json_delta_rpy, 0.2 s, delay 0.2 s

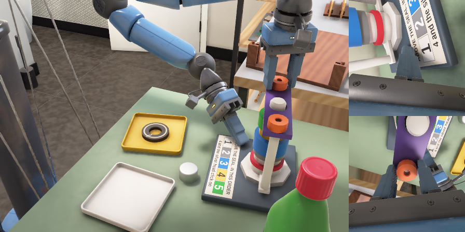R 679 -24 1057, 0 0 -100, -92 -40 0, 40. L 618 -17 876, 61 -58 -55, -40 38 -84, 0. Base. Camera 644 -693 1418, -23 78 -58, 96 28 -1

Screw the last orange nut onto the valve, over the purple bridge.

{"right": {"position": {"x": -0.3, "y": 0.5, "z": 0.0}, "grip": 0.00}}
